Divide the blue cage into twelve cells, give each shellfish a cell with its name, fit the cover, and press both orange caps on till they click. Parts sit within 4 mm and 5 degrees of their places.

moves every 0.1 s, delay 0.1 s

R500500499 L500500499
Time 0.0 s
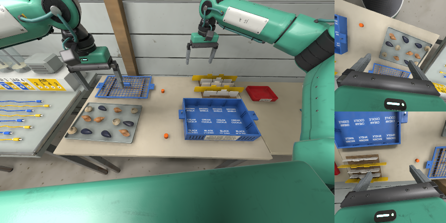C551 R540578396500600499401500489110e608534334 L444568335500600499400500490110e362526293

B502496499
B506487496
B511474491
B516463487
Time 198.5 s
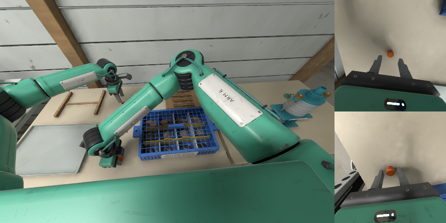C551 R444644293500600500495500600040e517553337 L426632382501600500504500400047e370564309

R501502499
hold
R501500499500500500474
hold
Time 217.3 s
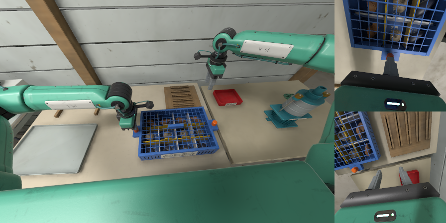C551 R555599378500600500495500600050e628536322 L462620323500600501504501400000e370561310

hold
L499513499
L499508499
L500505499
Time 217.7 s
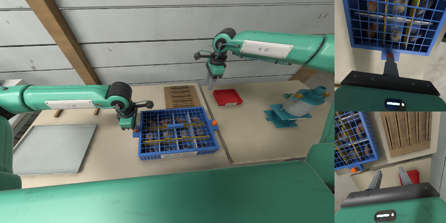C551 R555599377500600500495500600050e628536321 L462620323500600500504500400000e369561309

L500503499
L500502499
hold
hold
L500496499
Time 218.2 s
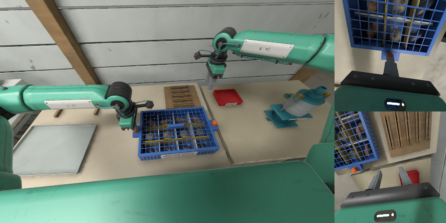C551 R555599377500600500495500600050e628536321 L462620322500600500504500400000e370561309

L499489499
L495477498
Re499500501 L490468497500500500540e491479491
L481467496500500500540
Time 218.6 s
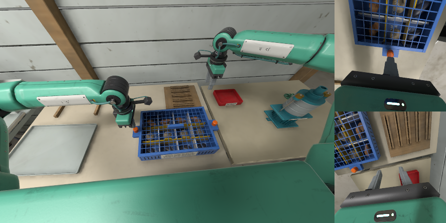C551 R555599377500600500495500600050e628536321 L459611322501600500504500400000e367555307

L473471495500500500540
L475479495500500500529
L482486496
L490492497
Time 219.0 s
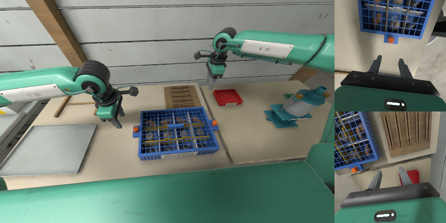C551 R555599377500600500495500600050e628536321 L450600320501600500504500400050e359550297

L495496498
L498498499
L499500499
L500501499
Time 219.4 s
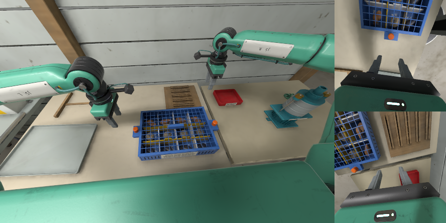C551 R555599377500600500495500600050e628536321 L448599320500600500504500400050e358550296

hold
hold
hold
hold
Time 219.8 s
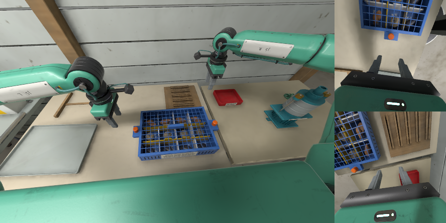C551 R555599377500600500495500600050e628536321 L448599320500600500504500400050e358550296

hold
hold
hold
hold
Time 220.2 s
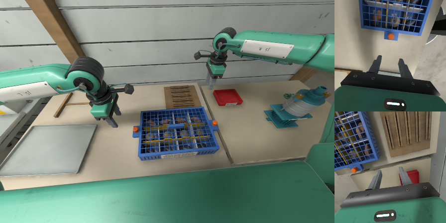C551 R555599377500600500495500600050e628536321 L448599320500600500504500400050e358550296

done
